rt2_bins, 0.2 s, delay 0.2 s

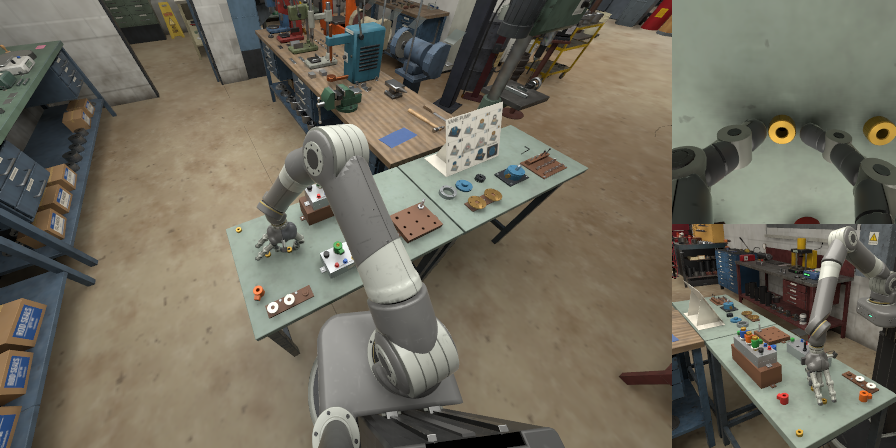R 522 310 23, 0 -1 -100, -11 99 -1, 30, tips 0 -28 176, 30 125 157, 0 25 178, -30 125 156. Base. Camera 13 150 867, 59 -6 -81, -9 -100 0

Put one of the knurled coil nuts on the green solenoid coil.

0 127 128 128 128 128 130 225 128 131 128 128 128 128 128 126 128 128 128 128 128 128 128
